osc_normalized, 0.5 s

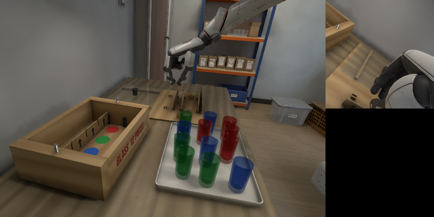R 531 -528 135, 9 -1 -100, 97 -23 9, 7, tips 21 52 177, 34 81 178, 9 81 178, -14 58 94, -30 56 84. Base. Camera 626 284 376, -5 -91 -42, -100 3 6

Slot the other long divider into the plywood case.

[-0.522, -0.524, -0.052, -0.009, -0.003, 0.017, 0.89, 0.000, 0.000, 0.000, 0.000, 0.000, 0.000, 0.000, 0.000, 0.000, 0.000, 0.000, 0.000, 0.000, 0.000, 0.000, 0.000, 0.000, 0.000]
